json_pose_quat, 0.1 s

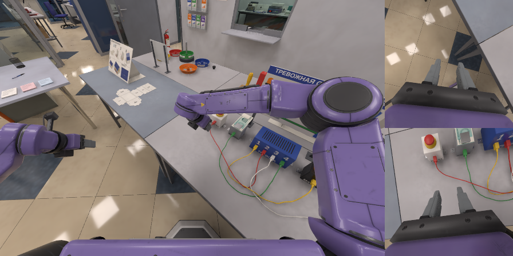R 532 -56 1013, 36 -34 -87, -68 -73 0, 40. L 422 436 1015, 50 8 -86, 15 -99 0, 40. Base. Head 0 49. Camera 128 0 1456, 66 0 -75, 0 -100 0
{"right": {"position": [0.532, -0.056, 1.013], "rotation": [0.096, 0.899, -0.353, 0.241], "gripper": 0.040}, "left": {"position": [0.422, 0.436, 1.015], "rotation": [0.021, -0.963, -0.074, -0.260], "gripper": 0.040}, "base": [0.000, 0.000, 0.000], "head": [0.000, 0.851]}

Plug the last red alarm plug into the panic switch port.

{"done": true}
